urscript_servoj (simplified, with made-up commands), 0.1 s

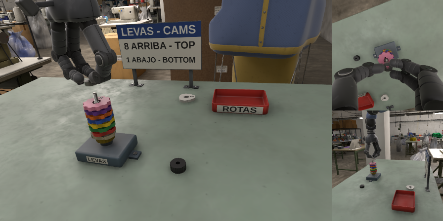R joints 121 16 -127 83 -66 32 -112, 886 -84 174, 0 0 -100, -6 -100 0, 11, tips 0 -19 159, 15 13 160, -15 16 160. Torso joints 624. Camera 1140 293 315, -70 -54 -46, -58 81 -8
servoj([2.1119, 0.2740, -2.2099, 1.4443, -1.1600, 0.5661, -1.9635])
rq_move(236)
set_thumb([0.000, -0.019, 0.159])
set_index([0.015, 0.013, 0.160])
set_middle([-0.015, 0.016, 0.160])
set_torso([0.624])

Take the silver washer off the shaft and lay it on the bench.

servoj([2.1280, 0.3165, -2.2157, 1.4847, -1.1640, 0.5577, -1.9730])
rq_move(255)
set_thumb([0.000, -0.011, 0.154])
set_index([0.015, 0.007, 0.157])
set_middle([-0.015, 0.008, 0.157])
